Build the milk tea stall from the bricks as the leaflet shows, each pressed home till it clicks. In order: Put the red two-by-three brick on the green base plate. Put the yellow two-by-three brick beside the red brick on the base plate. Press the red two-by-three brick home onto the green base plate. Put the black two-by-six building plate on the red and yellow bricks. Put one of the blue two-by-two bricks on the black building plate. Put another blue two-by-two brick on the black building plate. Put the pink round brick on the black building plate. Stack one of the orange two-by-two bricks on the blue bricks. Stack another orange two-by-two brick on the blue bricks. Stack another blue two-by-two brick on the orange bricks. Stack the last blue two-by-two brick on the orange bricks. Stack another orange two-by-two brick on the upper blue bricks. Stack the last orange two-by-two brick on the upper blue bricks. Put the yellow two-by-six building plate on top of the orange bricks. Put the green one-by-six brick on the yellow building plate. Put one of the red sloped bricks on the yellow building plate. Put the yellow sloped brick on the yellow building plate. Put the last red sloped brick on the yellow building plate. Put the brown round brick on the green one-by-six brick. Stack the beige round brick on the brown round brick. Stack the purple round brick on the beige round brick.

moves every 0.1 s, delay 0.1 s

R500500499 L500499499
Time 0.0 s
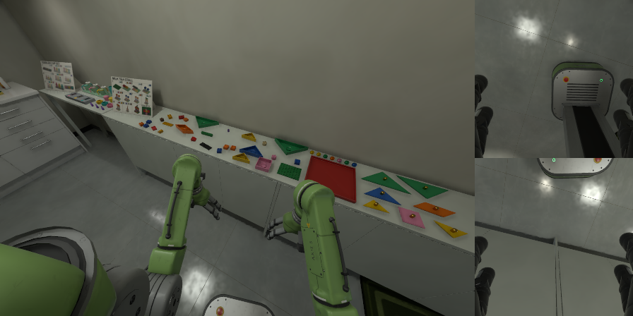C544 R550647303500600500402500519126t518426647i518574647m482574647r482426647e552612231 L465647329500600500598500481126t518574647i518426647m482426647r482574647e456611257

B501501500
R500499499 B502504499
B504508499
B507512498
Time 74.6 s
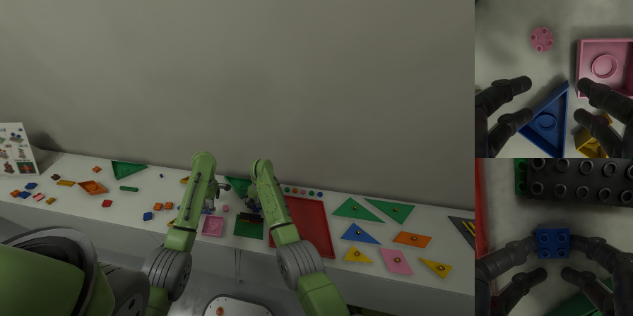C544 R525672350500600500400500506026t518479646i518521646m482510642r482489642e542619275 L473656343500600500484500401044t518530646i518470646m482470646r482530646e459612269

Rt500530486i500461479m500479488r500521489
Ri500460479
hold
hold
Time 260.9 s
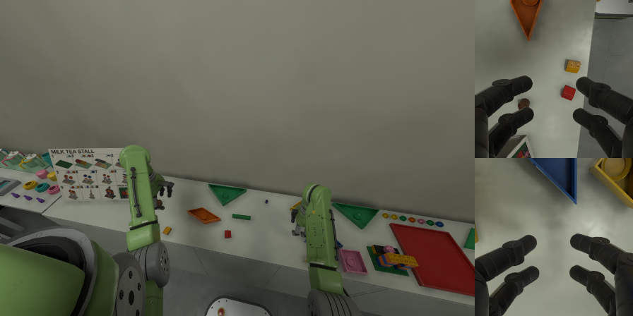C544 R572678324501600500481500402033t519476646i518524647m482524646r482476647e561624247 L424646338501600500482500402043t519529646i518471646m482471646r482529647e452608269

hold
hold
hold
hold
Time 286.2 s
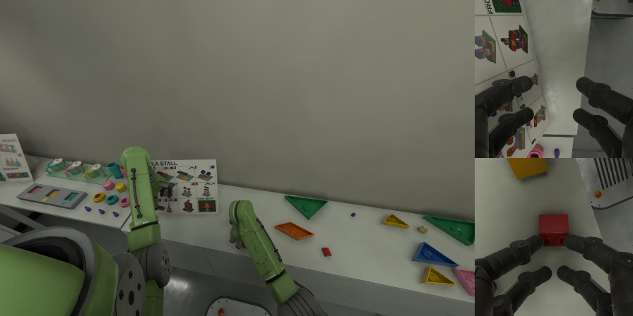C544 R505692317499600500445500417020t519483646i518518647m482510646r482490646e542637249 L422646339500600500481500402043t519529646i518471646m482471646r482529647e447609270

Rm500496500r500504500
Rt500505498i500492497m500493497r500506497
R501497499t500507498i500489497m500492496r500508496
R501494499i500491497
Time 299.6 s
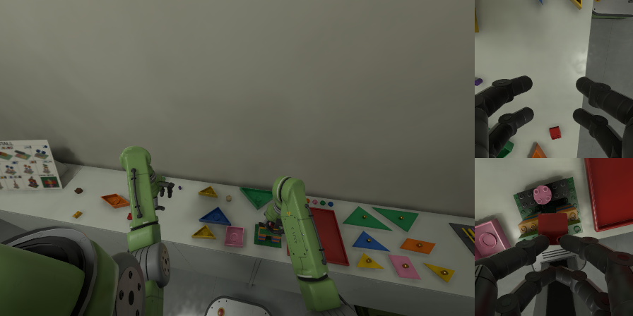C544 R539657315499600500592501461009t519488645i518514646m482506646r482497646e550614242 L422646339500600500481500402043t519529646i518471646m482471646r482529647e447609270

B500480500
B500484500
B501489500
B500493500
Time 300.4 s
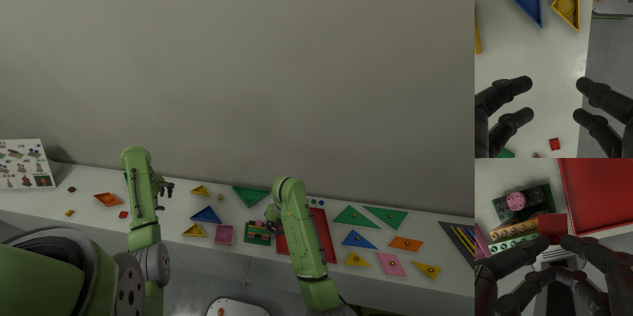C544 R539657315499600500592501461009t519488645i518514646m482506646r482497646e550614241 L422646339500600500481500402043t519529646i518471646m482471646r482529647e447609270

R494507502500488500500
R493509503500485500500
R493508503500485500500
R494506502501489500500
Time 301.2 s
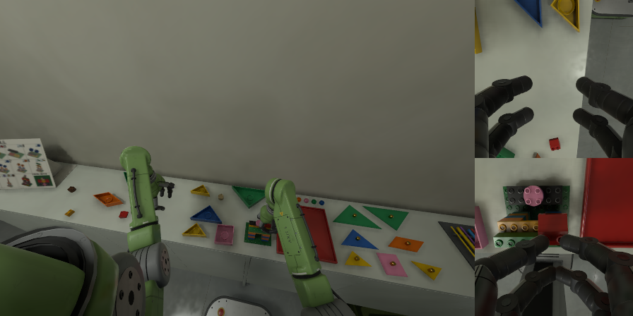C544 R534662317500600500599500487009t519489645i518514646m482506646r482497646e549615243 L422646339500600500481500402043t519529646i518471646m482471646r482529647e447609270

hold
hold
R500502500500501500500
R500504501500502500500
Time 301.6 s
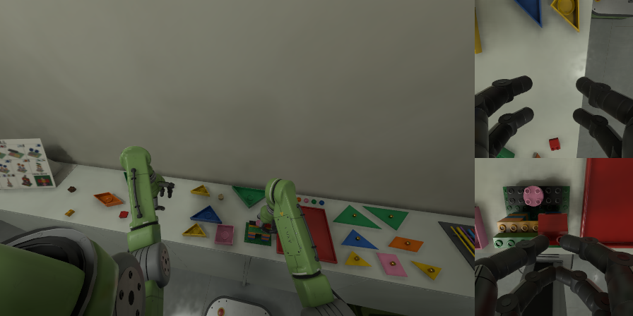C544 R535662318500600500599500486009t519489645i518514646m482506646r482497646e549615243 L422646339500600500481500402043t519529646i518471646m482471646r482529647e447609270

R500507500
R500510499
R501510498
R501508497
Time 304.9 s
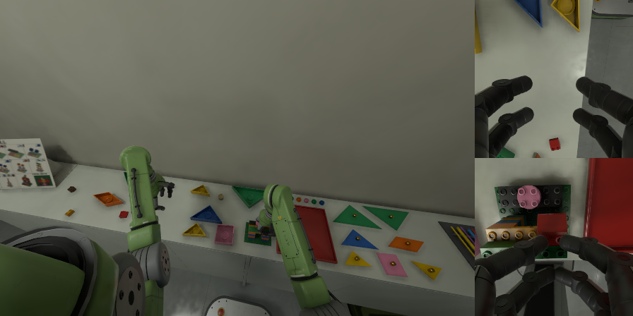C544 R534669317500600500599499484010t519487644i518513645m482508644r482493644e549619243 L422646339500600500481500402043t519529646i518471646m482471646r482529647e447609270

R500492498t500490503i500509502
R500487498t500497501i500504501
R499483498500502500500t500501500i500501500
R492483496500510500500
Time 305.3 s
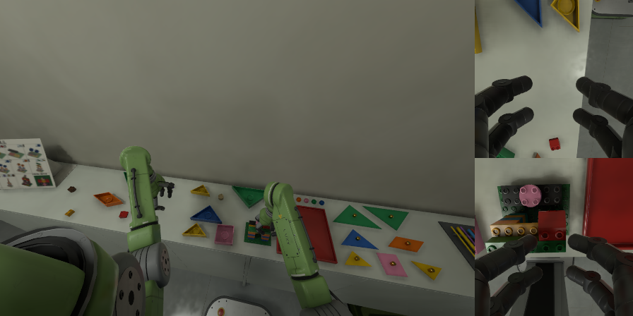C544 R534665317500600500599500484030t519477647i518522647m482521646r482479647e549618243 L422646339500600500481500402043t519529646i518471646m482471646r482529647e447609270

R485486493500520500500
R482488492500525500500
R482488492500525500500
R485489493500521500500
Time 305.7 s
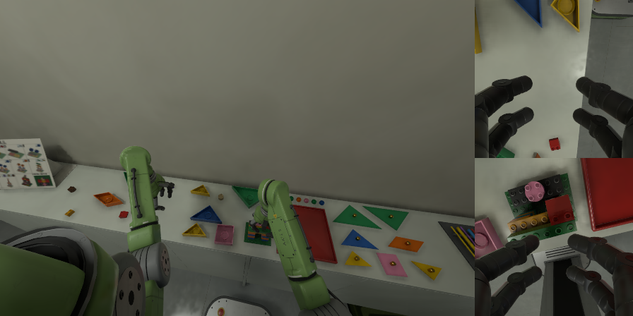C544 R528659315500600500590500457027t519478647i518522646m482521647r482479647e549616243 L422646339500600500481500402043t519529646i518471646m482471646r482529647e447609270

R488492495500515501500
R493496497500508501500
hold
hold
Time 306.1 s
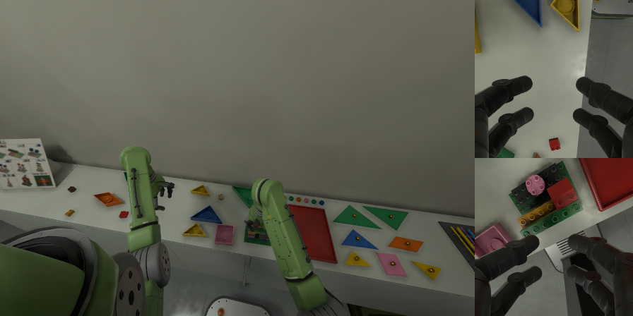C544 R524657314500600500580500440027t519478647i518522646m482521647r482479647e548616244 L422646339500600500481500402043t519529646i518471646m482471646r482529647e447609270

hold
hold
R501499498
R502500498
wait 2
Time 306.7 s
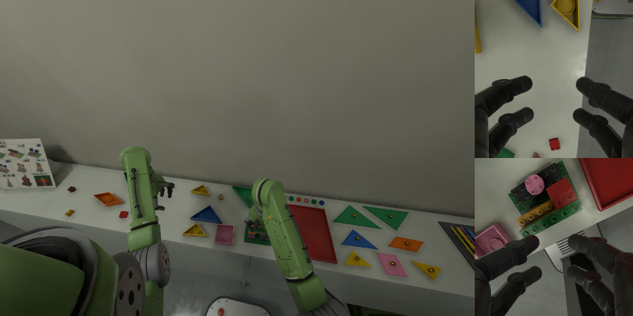C544 R524657313500600500580500441027t519478647i518522646m482521647r482479647e548616243 L422646339500600500481500402043t519529646i518471646m482471646r482529647e447609270

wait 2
B500503500
B500507500
B500512500
B500516500
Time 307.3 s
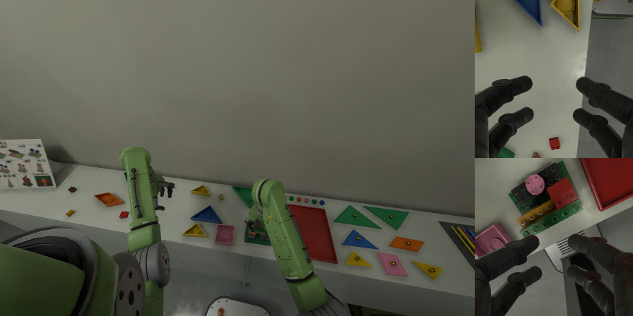C544 R524657314499600500581501441027t519478647i518522646m482521647r482479647e547616244 L422646339500600500481500402043t519529646i518471646m482471646r482529647e446609270

B500520500
B500524500
B499528500
B499531500
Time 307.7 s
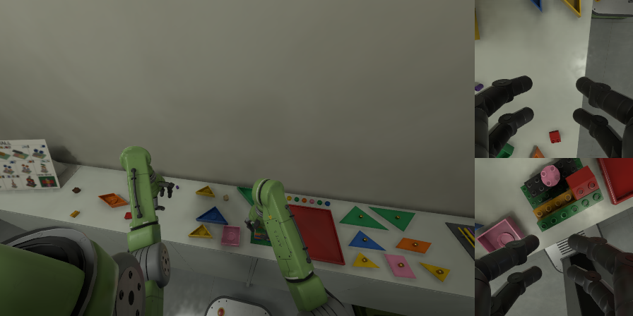C544 R524657313499600500581500441027t519478647i518522646m482521647r482479647e547616243 L422646339500600500481500402043t519529646i518471646m482471646r482529647e447609270

B500534499
B500538499
B499542500
B499545500
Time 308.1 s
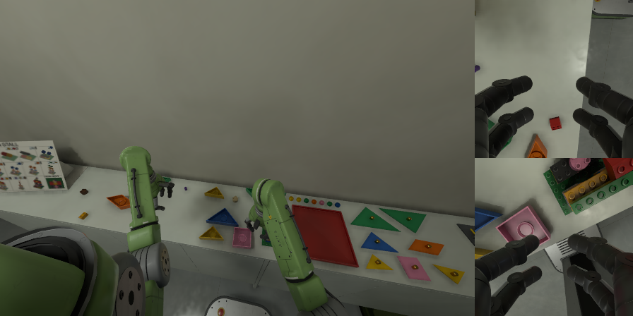C544 R524657314499600500581500441027t519478647i518522646m482521647r482479647e547616244 L422646339500600501481501402043t519529646i518471646m482471646r482529647e447609271

B500547500
B500550500
B499553500
B499556500
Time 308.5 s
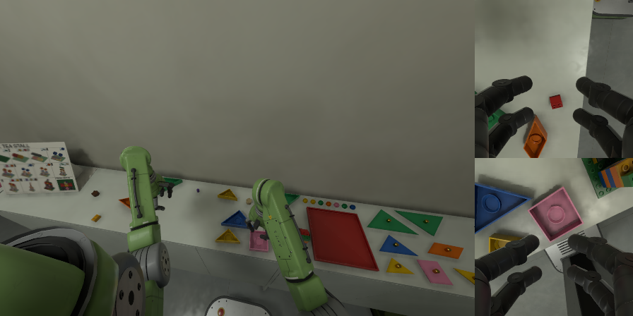C544 R524657313500600500581500441027t519478647i518522646m482521647r482479647e548616243 L422646339500600500481500402043t519529646i518471646m482471646r482529647e447609270

B499558500
B500559499
B500561499
B499563500
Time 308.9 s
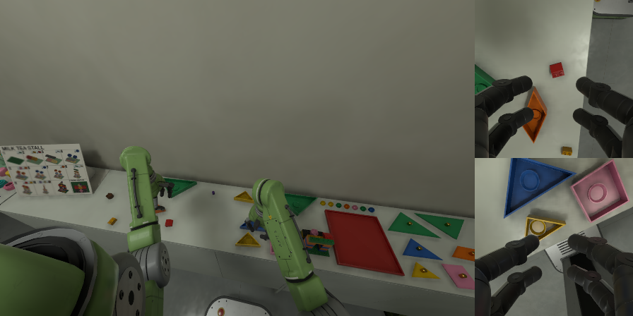C544 R524657313500600500581500441027t519478647i518522646m482521647r482479647e548616243 L422646339500600500481500402043t519529646i518471646m482471646r482529647e447609270

B499564500
B499565500
B499566500
B499567500
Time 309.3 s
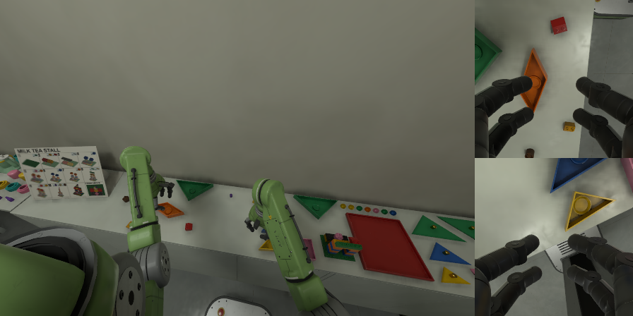C544 R524657313500600500581500441027t519478647i518522646m482521647r482479647e548616243 L422646339500600500481500402043t519529646i518471646m482471646r482529647e447609270

B500567499
B500567499
B499566499
B499566500
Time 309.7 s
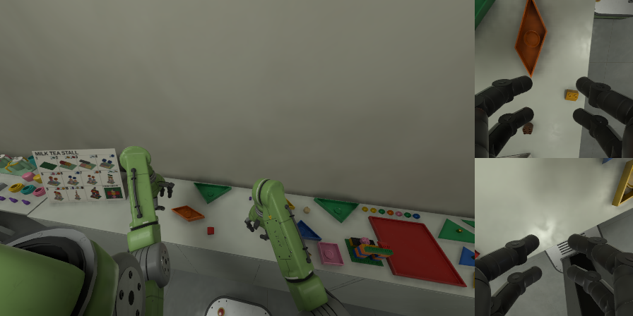C544 R524657314500600500581500441027t519478647i518522646m482521647r482479647e548616244 L422646339500600500481500402043t519529646i518471646m482471646r482529647e447609270

B499565500
B499564500
B499563500
B500562500
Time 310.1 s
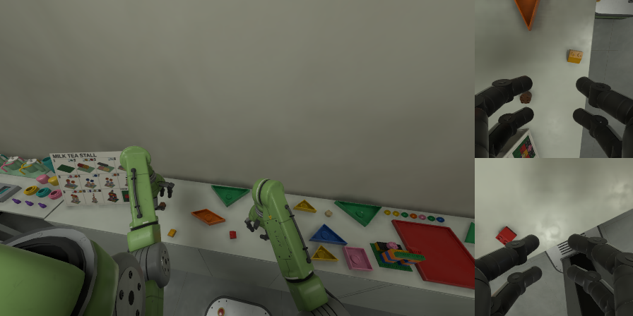C544 R524657313500600500581500441027t519478647i518522646m482521647r482479647e548616243 L422646339500600500481500402043t519529646i518471646m482471646r482529647e448609270

B500560499
B499559499
B499556500
B499554500
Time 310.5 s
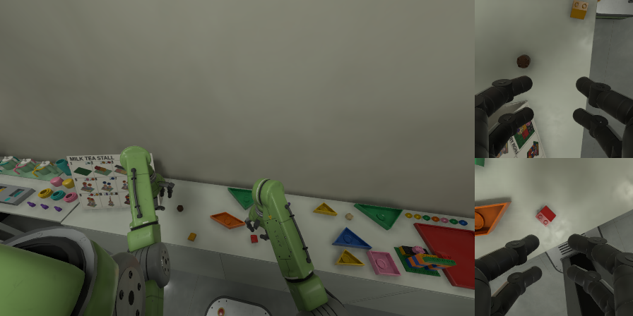C544 R524657313500600500581500441027t519478647i518522646m482521647r482479647e548616243 L423646339500600500481500402043t519529646i518471646m482471646r482529647e448609270

R501499498500500500500 B500551500
B500549500
B499545500
B499542499
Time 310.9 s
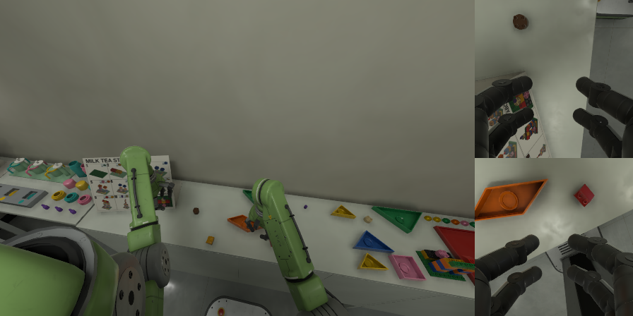C544 R524657314500600500581500441027t519478647i518522646m482521647r482479647e548616244 L423646339500600500481501402043t519529646i518471646m482471646r482529647e448609270

B500539499
B500536500
B499532500
B499528500
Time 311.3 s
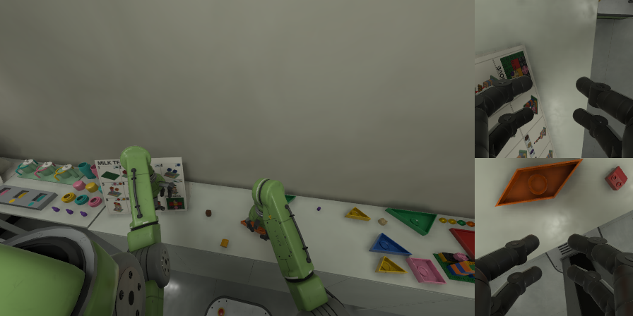C544 R524657313500600500581500441027t519478647i518522646m482521647r482479647e548616243 L423646339500600500481500402043t519529646i518471646m482471646r482529647e448609270

B500524500
B500521500
B500517500
B500513500
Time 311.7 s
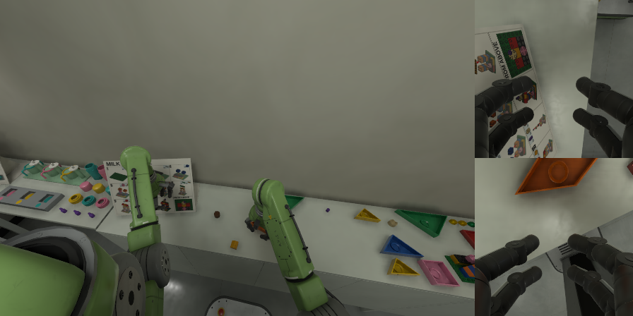C544 R524657313500600500581500441027t519478647i518522646m482521647r482479647e548616243 L423646339500600500481500402043t519529646i518471646m482471646r482529647e448609270

B500509500
hold
hold
hold
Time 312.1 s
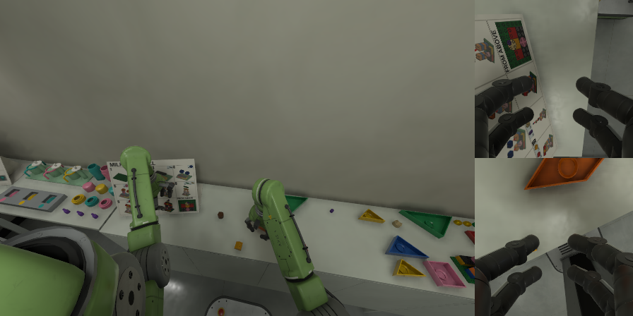C544 R524657313500600500581500441027t519478647i518522646m482521647r482479647e548616243 L423646339500600500481500402043t519529646i518471646m482471646r482529647e448609270

hold
hold
hold
R495505499500506500500
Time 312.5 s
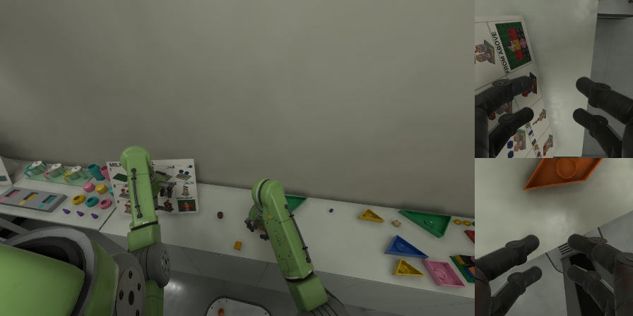C544 R524657314500600500581500441027t519478647i518522646m482521647r482479647e547616244 L422646339500600500481500402043t519529646i518471646m482471646r482529647e447609270

R490511498500513500500
R485516497500521500500
R483519497500527500500
R481522497501533500500
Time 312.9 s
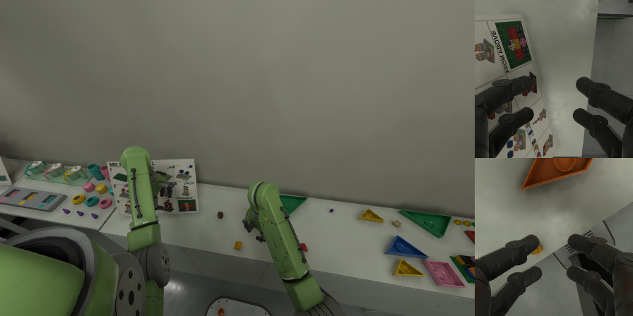C544 R520661313500600499569500427027t519478647i518522646m482521647r482479647e547620244 L422646339500600500481500402043t519529646i518471646m482471646r482529647e447609270

R478523497501536500500
R477524497500537501500
R478524497500537501500
R480523497500534500500
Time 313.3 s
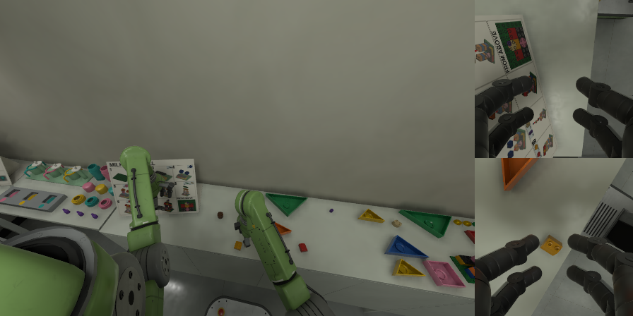C544 R511671313500600500525500403027t519478647i518522646m482521647r482479647e544628246 L422646339500600500481500402043t519529646i518471646m482471646r482529647e447609270

R482519498501530500500
R486515498501524501500
R490512498500518501500
R493509498500512501500
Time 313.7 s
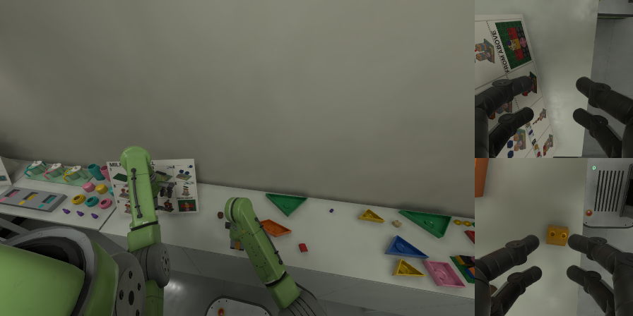C544 R503680312500600500481500402027t519478647i518522646m482521647r482479647e542634247 L422646339500600500481500402043t519529646i518471646m482471646r482529647e448609270

R495506498500507500500
R497503498501504500500
hold
hold
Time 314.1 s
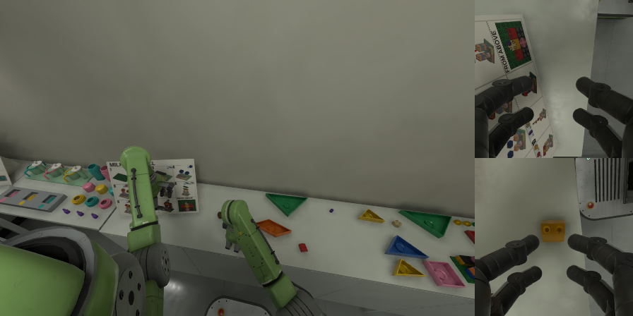C544 R500683312500600500469500405027t519478647i518522646m482521647r482479647e541635248 L422646339500600500481500402043t519529646i518471646m482471646r482529647e447609270

hold
R502509499
R502517499499500501500
R502516499
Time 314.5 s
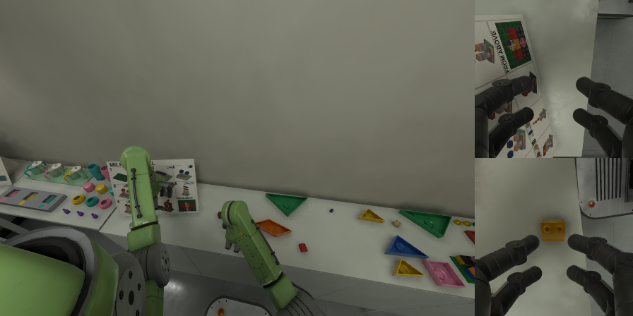C544 R500684312500600500468500405027t519478647i518522646m482521647r482479647e541636248 L422646339500600500481500402043t519529646i518471646m482471646r482529647e447609270

R501510499
R501508499
R500507499
R501505499
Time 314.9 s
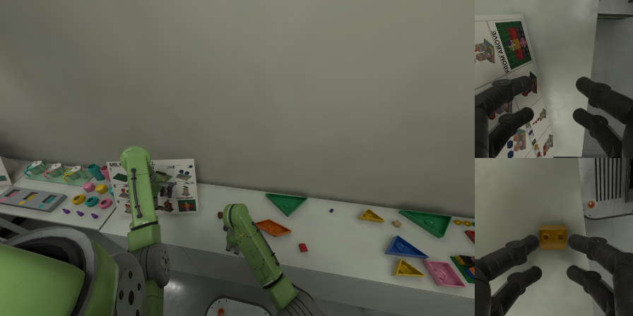C544 R501690312499600499468499405027t519478647i518522646m482521647r482479647e541637247 L422646339500600500481500402043t519529646i518471646m482471646r482529647e447609270

R501503499
hold
hold
hold
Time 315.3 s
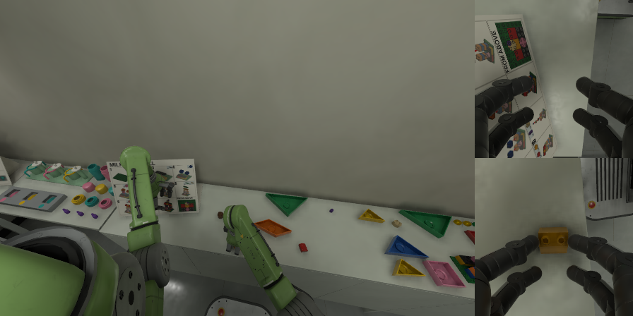C544 R501692312499600499468499405027t519478647i518522646m482521647r482479647e542637247 L422646339500600500481500402043t519529646i518471646m482471646r482529647e447609270

Rt500505500i500495500m500495500r500505500
hold
Rt500505500m500495500r500505500
Rt500505500i500495500m500495500r500505500
Rt500505500i500495500m500495500r500505500
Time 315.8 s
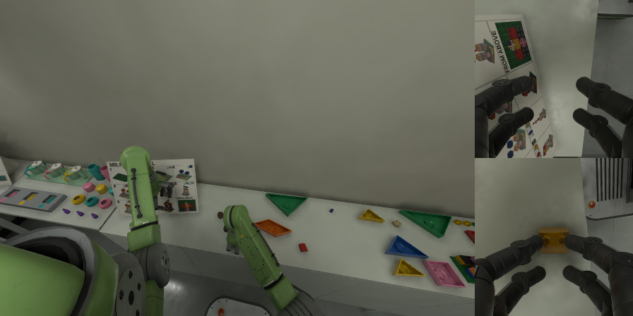C544 R501692312499600499468499405018t519483647i518518647m482516647r482483647e542637247 L422646339500600500481500402043t519529646i518471646m482471646r482529647e447609270

Rt500501500i500499500m500495500r500505500
Rm500495500r500505500
Rt500499499i500500499m500495500r500505500
Rm500495500r500505500
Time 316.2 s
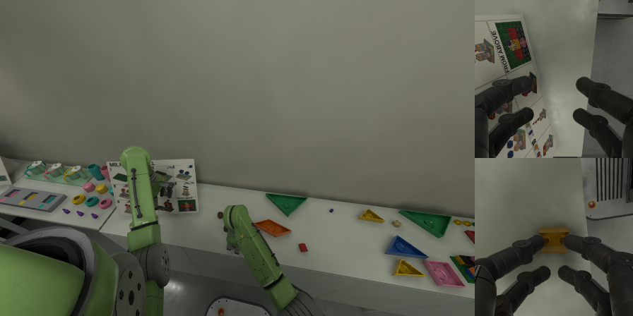C544 R501692312499600499468499405017t519484647i518517647m482511647r482489647e542637247 L422646339500600500481500402043t519529646i518471646m482471646r482529647e447609270

Rm500495500r500505500
Rt500505498i500493498m500494497r500506497
Rt500507498i500491497m500493496r500508496
Ri500491497m500493496
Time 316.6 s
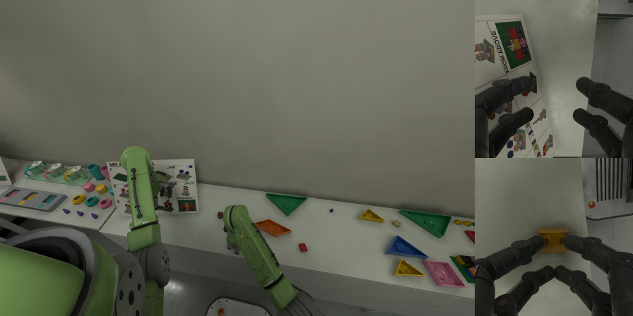C544 R501692312499600499468499405015t519485646i518516646m482506646r482493646e542637247 L422646339500600500481500402043t519529646i518471646m482471646r482529647e447609270

Rt500505499i500492498m500493497r500507497
Rt500504498i500492497m500492496r500508496
Rt500505498i500490497m500490496r500510496
Rt500506498i500489496m500489495r500511495
Rt500507497i500488495m500488494r500512494
R501499499t500508496i500487494m500487493r500513493
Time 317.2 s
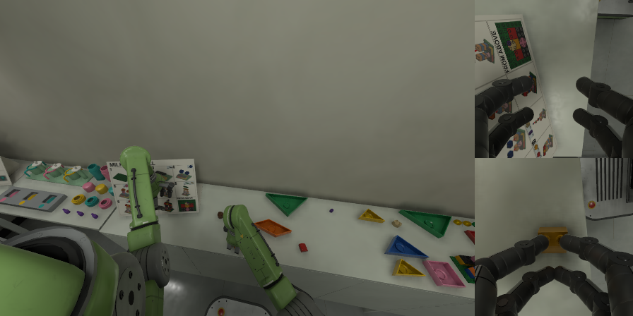C544 R501691312499600499468499405010t519488645i518514646m482506645r482494646e542637247 L422646339500600500481500402043t519529646i518471646m482471646r482529647e447609270

R501497499i500485494m500486493r500514493
R501492499t500510496i500484493m500485492r500515492
R500486499i500483492m500483491r500517491
R500482499t500512495i500482492m500482491r500518491
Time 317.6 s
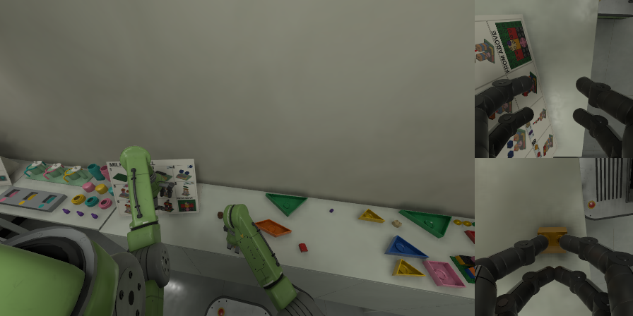C544 R501689312499600499468499405010t519488645i518513646m482505645r482495645e542637247 L422646339500600500481500402043t519529646i518471646m482471646r482529647e447609270

R500478499t500513494i500481491m500481490r500519490
R501479499t500514493i500480490m500480489r500520489
R501484499t500515493i500479489m500479488r500521488
R501490499i500477488m500478487r500522487
